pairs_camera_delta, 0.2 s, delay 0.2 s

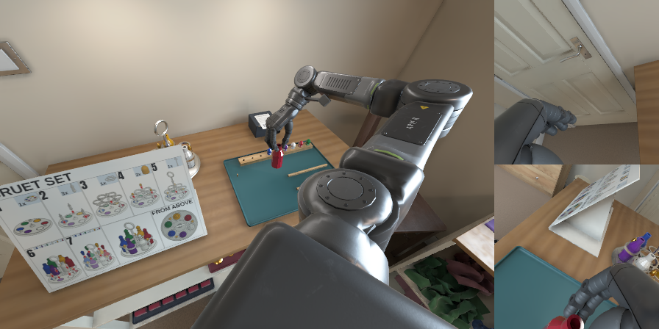R 111 -65 658, 6 79 61, -92 28 -27, 13, tips 15 31 124, 23 60 125, 6 60 126, -10 42 56, -22 42 51. L -582 33 150, -2 68 73, 81 44 -39, 96, tips 15 12 123, 21 -106 124, 4 -106 125, -13 -107 122, -28 -104 102. Base. Head -54 46. Camera 603, 2 -68 -73

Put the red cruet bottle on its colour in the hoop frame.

R: position x=-80 y=-31 z=+18 rotation rx=+0.2 ry=+12.1 rz=+13.4 grip=-13 thumb thumb_x=+0 thumb_y=+10 thumb_z=-3 index index_x=-1 index_y=-6 index_z=-2 middle middle_x=+0 middle_y=-6 middle_z=-2 ring ring_x=+0 ring_y=+1 ring_z=-1 little little_x=+0 little_y=+0 little_z=+0 | L: position x=+0 y=+0 z=+1 | base forward=+0 left=+0 turn_left=+0.0
